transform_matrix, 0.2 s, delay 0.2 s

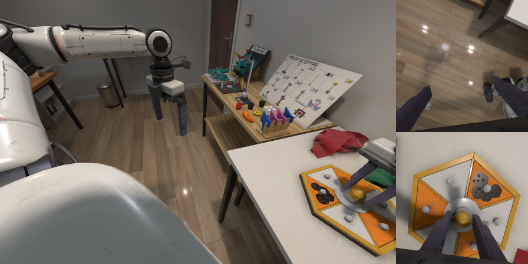R 606 -155 57, 0 0 -100, 49 87 0, 45. L 377 420 152, 0 0 -100, 0 -100 0, 128. Base. Camera 133 57 469, 56 52 -64, 68 -74 0
right matrix: -0.871 0.491 -0.004 0.606 0.491 0.871 0.001 -0.155 0.004 -0.001 -1.000 0.057; gripper: 0.045
left matrix: 1.000 0.002 -0.001 0.377 0.002 -1.000 0.000 0.420 -0.001 0.000 -1.000 0.152; gripper: 0.128
base: 0.000 0.000 0.000

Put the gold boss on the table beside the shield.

right matrix: -0.261 0.965 -0.001 0.606 0.965 0.261 0.002 -0.155 0.002 -0.001 -1.000 0.057
